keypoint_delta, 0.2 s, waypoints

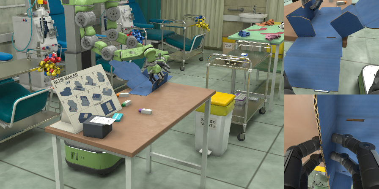R 111 749 2479, 26 94 22, -90 15 41, 0, tips 19 -7 144, 18 6 144, -18 3 143, -18 -11 143. L 115 748 2807, -29 27 -92, -95 6 32, 126, tips 19 101 127, 18 -102 129, -18 -101 131, -18 100 132. Base. Camera 794, 0 32 95, 100 0 0

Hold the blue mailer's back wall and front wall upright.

R499513502497501498497501498t500521487i500472481m500470480r500530483 L471509459523534493512467499t500500500i500499500m500496496r500503497 B500500500
